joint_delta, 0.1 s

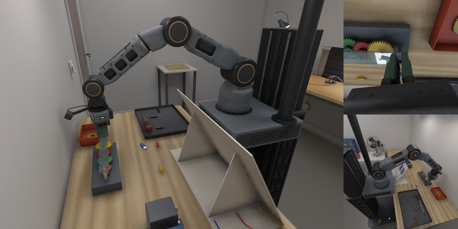R joints 2 54 73 0 54 165, 624 -15 97, 0 0 -100, 23 -97 0, 8. Torso joints 587. Base. Camera 566 717 498, -26 -86 -43, -96 29 -1

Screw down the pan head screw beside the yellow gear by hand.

R500500500499500371515
